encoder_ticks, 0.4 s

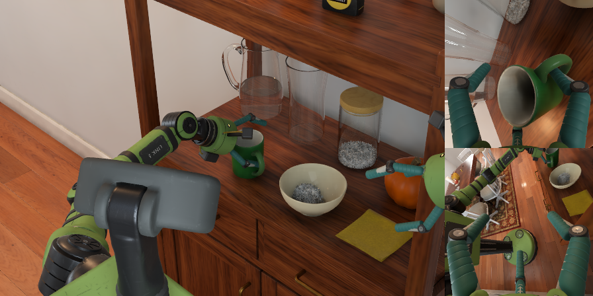R joints 96 37 -60 74 -47 90 -48, 495 -71 333, -14 81 -57, 98 18 0, 102. L joints 58 51 -41 54 -94 43 -61, 716 450 69, 82 -20 -54, -47 -78 -43, 102. Torso joints 629. Camera -323 -576 1080, 55 61 -57, 72 -69 -4
3145,2465,1365,2886,1508,3075,1500,102,2711,2628,1578,2662,982,2540,1355,102,629

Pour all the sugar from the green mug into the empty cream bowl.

3145,2465,1365,2887,1508,3075,1500,102,2623,2800,1608,2893,1012,2533,1475,102,629
